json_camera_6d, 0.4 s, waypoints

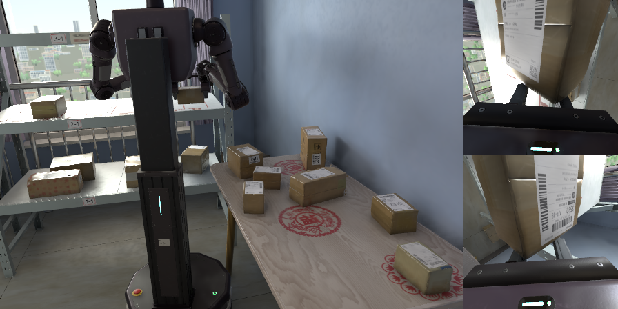R -148 -353 1965, -2 46 89, -8 -88 46, 40. L -321 -342 1954, -4 46 89, 8 89 -46, 40. Base. Camera 704, -3 -94 -34
{"right": {"position": [-0.148, -0.353, 1.965], "rotation": [-0.997, 0.063, -0.054, -0.080, -0.884, 0.460], "gripper": 0.040}, "left": {"position": [-0.321, -0.342, 1.954], "rotation": [0.996, -0.047, 0.074, 0.076, 0.885, -0.459], "gripper": 0.040}, "base": [0.000, 0.000, 0.000]}

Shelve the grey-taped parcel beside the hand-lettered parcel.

{"right": {"position": [-0.158, -0.354, 1.961], "rotation": [-0.996, 0.064, -0.063, -0.086, -0.888, 0.451], "gripper": 0.040}, "left": {"position": [-0.312, -0.345, 1.951], "rotation": [0.996, -0.055, 0.073, 0.082, 0.885, -0.458], "gripper": 0.040}, "base": [0.002, 0.006, 0.019]}
